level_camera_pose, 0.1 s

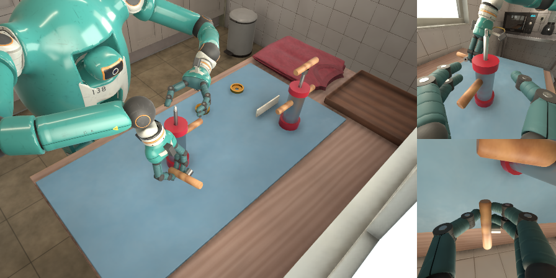R -64 705 529, 30 95 4, 55 -21 81, 14, tips 0 -17 145, 12 14 146, -12 14 146. L -48 634 716, -31 19 -93, -95 1 32, 84, tips 0 51 145, 12 -50 147, -12 -49 147. Base. Camera 1683, 3 73 68, 100 -4 0
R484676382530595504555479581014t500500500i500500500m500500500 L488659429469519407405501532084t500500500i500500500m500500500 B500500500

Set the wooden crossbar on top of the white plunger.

R478668384548587509518481597000t500524488i500481492m500480491
